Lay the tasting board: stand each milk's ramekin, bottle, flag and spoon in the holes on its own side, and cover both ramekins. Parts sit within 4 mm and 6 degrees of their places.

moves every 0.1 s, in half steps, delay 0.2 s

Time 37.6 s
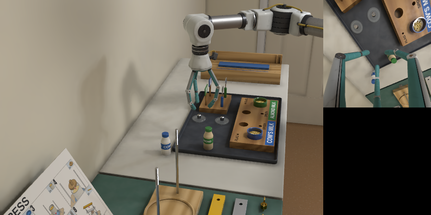C526 R527677607501600499524499403055t500466700i530517699m471517699e608608643

R391506412
R400510418
R413516429
R438524446
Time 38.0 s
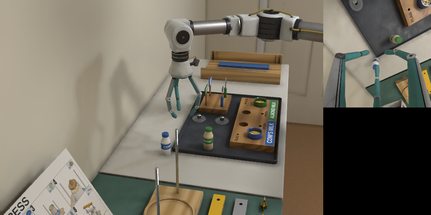C526 R509678593502600499524499403055t500466700i530517699m471517699e592608623

R458530465
R479526481
R493518493502500502500
hold
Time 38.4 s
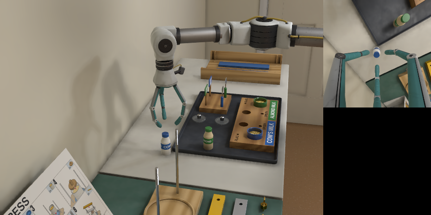C526 R496681583501600499524499403055t500466700i530517699m471517699e583610605

hold
hold
R500520498
R500544498
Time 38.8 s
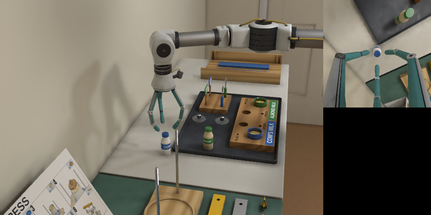C526 R495684582501600500524500403055t500466700i530517699m471517699e582611603

R500570498
R503582496t500503500i498499500m502499500
R503576496t500505500i496498500m504498500
R502560498
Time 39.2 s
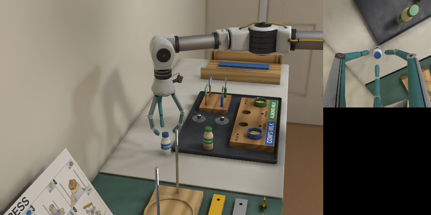C526 R495690582500600500524500403055t500466700i530517699m471517699e582614602

R502536498t500503499i497498499m503498499
Rt500508498i490494498m509494498
Rt500502500i498499500m502499500
Rt500505499i494497499m506497499
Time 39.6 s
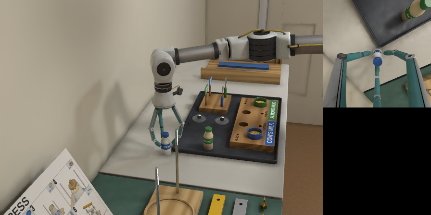C526 R495701582501600500524500403046t500471699i526515699m474515699e582619601

Rt500501501i500500501m500500501
R503500496t500503501i498498501m502499501
Rt500502501i498499501m501499501
Rt500504501i497498501m503498501
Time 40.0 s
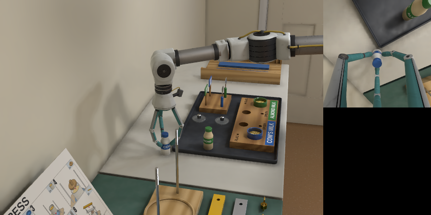C526 R495702582500600500524500403034t500477699i520512699m480512698e582620601

Rt500501500i499500500m504498500
Rt500506498i493496498m507496498
R502498498t500512495i485491494m514492494
Rt500512496
Rm514492495
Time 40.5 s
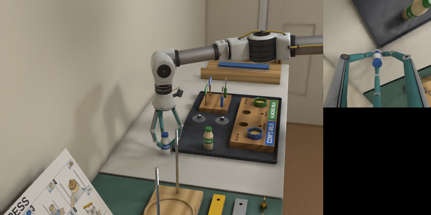C526 R495702582500600500524500403031t500479699i519511700m481511700e582620601

hold
Ri485491495
Rm514492495
Rt500511497i484490494m515491495
hold
Ri483490494m516491495
Rt500512497
R504496499m517491494
Ri482489493
Rt500513496m518490494
Ri481489493
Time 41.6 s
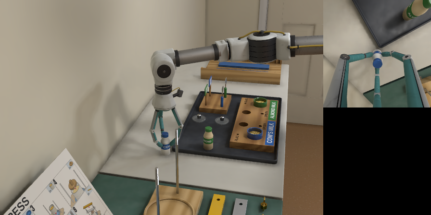C526 R495702582500600500524500403029t500480699i518511699m482511699e582620601

hold
Rt500514496i480488493m519490493
Ri480488492
R503482496m520489493
R503458496
R506424499
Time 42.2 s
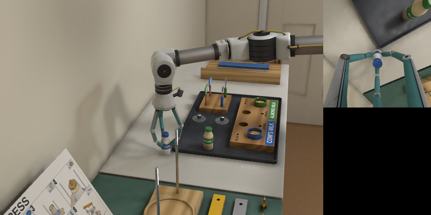C526 R495702583500600500524500403029t500480699i518511699m482511699e582620602

R516392503
R536376514
R561376523
R586394536
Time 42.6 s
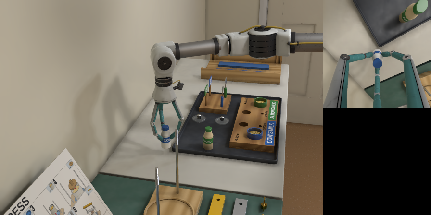C526 R496693583500600500524500403029t500480699i518511699m482511699e583615604

R611420547
R626448554
R635472558
R639486559e600496619
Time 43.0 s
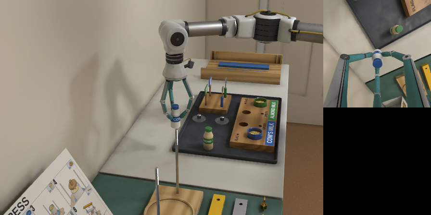C526 R507675588499600500524501403029t500480699i518511699m482511699e591606621

R639494559e606498610
R639498559
R639500559
R639504559
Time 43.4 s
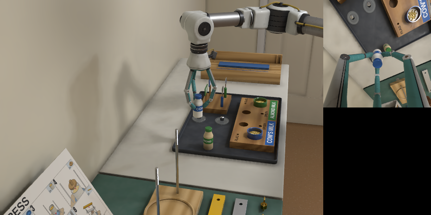C526 R528671599499600500524501403029t500480699i518511699m482511699e607605642

R637510559
R630520555
R618530551
R601544543
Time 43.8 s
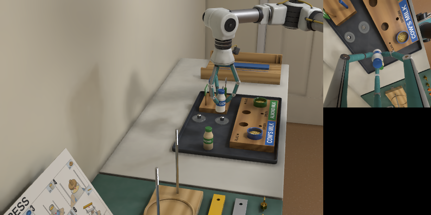C526 R551672609499600500524500403029t500480699i518511699m482511699e626606657

R583556535
R562566525
R540572514
R521562506
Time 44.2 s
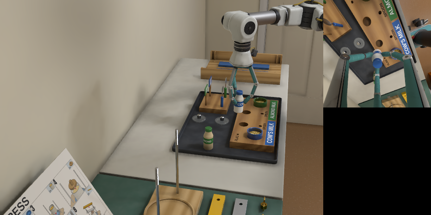C526 R568679617500600500524500403029t500480699i518511699m482511699e643609665

R508542500
R504522499
hold
hold
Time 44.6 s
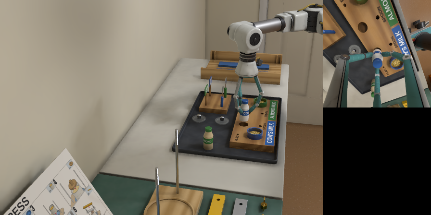C526 R573689619500600500524500403029t500480699i518511699m482511699e648613666

hold
R501498496
hold
hold
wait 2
